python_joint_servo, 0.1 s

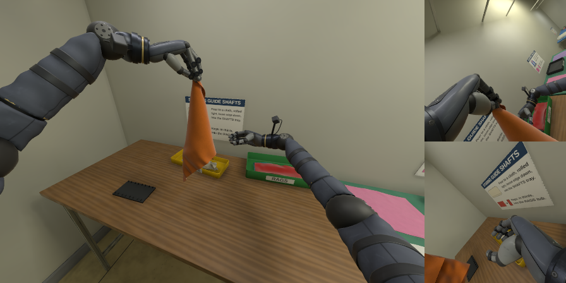R joints 74 22 -46 41 121 -55 14, 755 -98 1109, -13 97 -21, 99 14 0, 34, tips 15 22 124, 21 71 126, 4 71 125, -13 72 121, -27 74 110. L joints 114 33 -71 67 130 -53 -31, 608 46 1386, 33 -59 -74, -23 71 -67, 0, tips 10 -43 124, 20 -46 124, 4 -53 127, -13 -47 122, -28 -49 110. Torso joints 656. Base. Head 0 26. Camera 142 0 1399, 90 0 -44, 0 -100 0
right.servo_j([1.299, 0.388, -0.807, 0.717, 2.103, -0.964, 0.252])
right.gripper.move(0.034)
right.move_thumb(0.015, 0.022, 0.124)
right.move_index(0.021, 0.071, 0.126)
right.move_middle(0.004, 0.071, 0.125)
right.move_ring(-0.013, 0.072, 0.121)
right.move_little(-0.027, 0.074, 0.110)
left.servo_j([1.983, 0.569, -1.244, 1.172, 2.269, -0.919, -0.547])
left.gripper.move(0.000)
left.move_thumb(0.010, -0.043, 0.124)
left.move_index(0.020, -0.046, 0.124)
left.move_middle(0.004, -0.053, 0.127)
left.move_ring(-0.013, -0.047, 0.122)
left.move_little(-0.028, -0.049, 0.110)
torso.move(0.656)
base.move(0.000, 0.000, 0.000)
head.move(0.000, 0.453)

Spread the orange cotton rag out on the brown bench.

right.move_thumb(0.015, 0.022, 0.125)
right.move_index(0.021, 0.070, 0.125)
left.move_thumb(0.017, -0.061, 0.117)
left.move_index(0.020, -0.038, 0.121)
left.move_middle(0.004, -0.046, 0.123)
left.move_ring(-0.012, -0.048, 0.122)
